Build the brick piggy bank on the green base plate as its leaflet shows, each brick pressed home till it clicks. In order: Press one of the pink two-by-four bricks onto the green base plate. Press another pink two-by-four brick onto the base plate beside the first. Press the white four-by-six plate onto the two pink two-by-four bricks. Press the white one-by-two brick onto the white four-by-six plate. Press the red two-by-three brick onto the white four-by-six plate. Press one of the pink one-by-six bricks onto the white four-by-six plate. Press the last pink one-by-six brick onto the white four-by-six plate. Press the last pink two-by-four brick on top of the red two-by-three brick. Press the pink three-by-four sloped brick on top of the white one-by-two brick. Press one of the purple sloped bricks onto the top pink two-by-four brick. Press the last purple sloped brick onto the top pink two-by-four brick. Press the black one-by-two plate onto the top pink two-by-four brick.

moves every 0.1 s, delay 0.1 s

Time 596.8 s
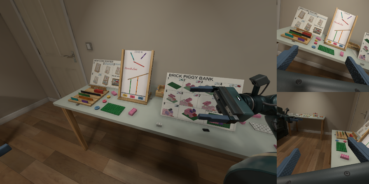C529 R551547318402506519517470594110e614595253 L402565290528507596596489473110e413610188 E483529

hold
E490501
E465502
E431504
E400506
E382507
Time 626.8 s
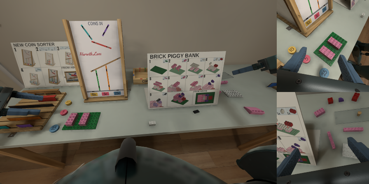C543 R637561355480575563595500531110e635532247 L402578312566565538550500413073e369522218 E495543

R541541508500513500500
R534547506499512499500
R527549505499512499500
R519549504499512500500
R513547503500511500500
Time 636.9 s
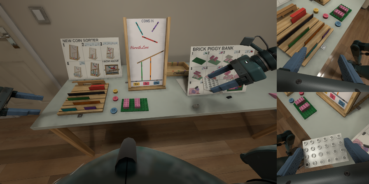C543 R578561330442577528544500590094e635533246 L402578312566565538550500413073e369522218 E495543

R448509515501518501500
R448508512501518501500
R447508510500518501500
R447508506500518501500
R446508503500519500500
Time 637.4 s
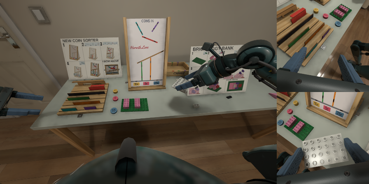C543 R551566337454577544569500572094e629556269 L402578312566565538550500413073e369522218 E495543

R447508500500519500500
R447508498500519501500
R447508495500518501500
R447508492500518501500e438502545
R447511491500518501500e440487540
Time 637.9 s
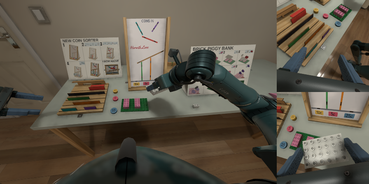C543 R522571337472577557589500545094e602567298 L402578312566565538550500413073e369522218 E495543

R449515490500518501500e442478534
R453522490499518500500e443477527
R458529491499517500500e447480519
R472533494499514500500e463484511
R485534496499510501500e478490505
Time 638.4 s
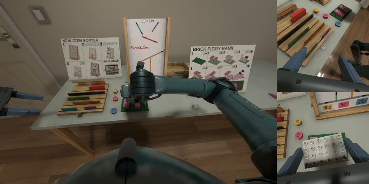C543 R497581333493576564599499513094e572558314 L402578312566565538550500413073e370522218 E495543

R495526498499506501500e492495502
R499518499e499497501
R500511500e501495501
R501507500e502494501
hold
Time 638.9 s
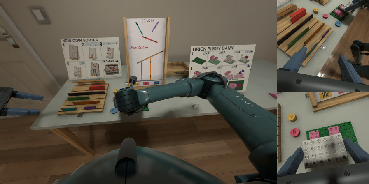C543 R493593333499576565600500502094e566554316 L402578312566565538550500413073e369522218 E495543

hold
hold
R500503508499500499500e501493501
R501506517e503488501
R502508522e505492500
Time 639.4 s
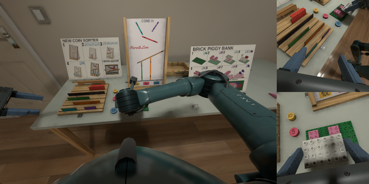C543 R493594334499577564600499502094e566552316 L402578312566565538550500413073e369522218 E495543

R502509521500501500500e504497500
R502511515e503501500
R501510508e500506499
R500507503e500506499
R500505500e500501500
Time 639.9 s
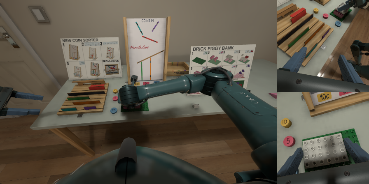C543 R494599343500577564600499501094e568551316 L402577312566565538550500413073e370522218 E495543

R500503499e499500500
R500502500
R500503500499500500500
R500504500
hold
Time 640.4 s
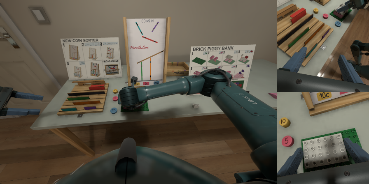C543 R494600343501577564600498501094e568551316 L402577312566565538550500413073e369522218 E495543

hold
R499502500
R499501501
R499500501
R499501501
R500502500
hold
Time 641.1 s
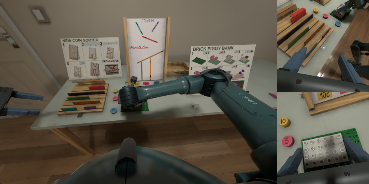C543 R494600343501577564600498501094e567551316 L402578312566565538550500413073e369522218 E495543

R500503500
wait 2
R500508499499500500500
R501514498498500500500
R501519497496500500500
R501523496495500500500
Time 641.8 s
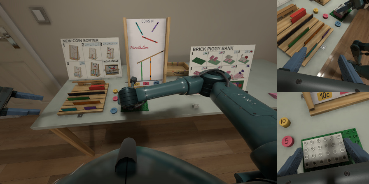C543 R494600343501576565600498501095e567552317 L402577312566565538550500413073e369522218 E495543

R501523496
R501518497
R501509499497500499500
R500502500499500499500
R500500500
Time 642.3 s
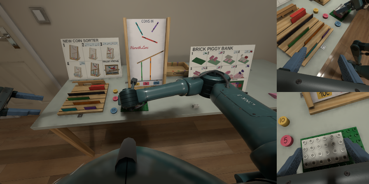C543 R494602343500576565600499501095e567553316 L402578312566565538550500413073e369522218 E495543

R500500500499500500510
hold
hold
hold
hold
hold
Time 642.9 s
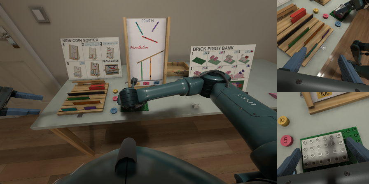C543 R494602343500577564600499501105e568553316 L402577312566565538550500413073e369522218 E495543

R500495500
R500491500
R500490500
R500492500500500499465
hold
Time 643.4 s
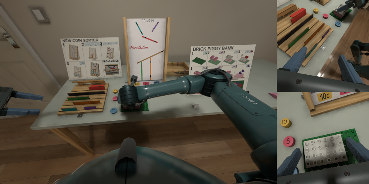C543 R494598343500577564600499501104e568551316 L402577312566565538550500413073e369522218 E495543

R499499500
R500502500
R500503500
hold
R500502500
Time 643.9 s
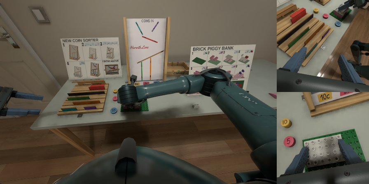C543 R494598343501577564600498501070e567551316 L402578312566565538550500413073e369522218 E495543

R500502500
R500503500
R500505499
R500508499499500500500
R501513498497500499500
